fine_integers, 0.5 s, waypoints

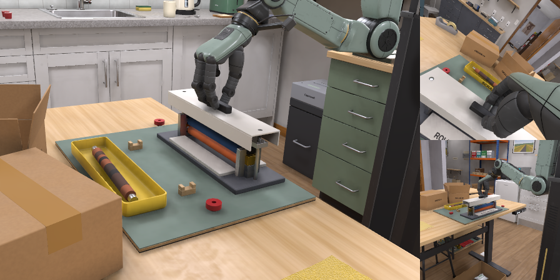R 508 139 148, 1 2 -100, 92 38 2, 10, tips 19 42 148, 30 72 150, 7 72 149, -14 52 67. Base. Camera 714 1079 421, -19 -91 -36, -98 18 5
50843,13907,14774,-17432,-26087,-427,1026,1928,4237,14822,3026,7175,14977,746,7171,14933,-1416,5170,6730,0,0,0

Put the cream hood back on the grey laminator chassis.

50889,13919,13798,-17438,-26089,-439,0,2028,6437,14022,2826,5875,14477,731,6110,14410,-1369,5108,6750,0,-1,2
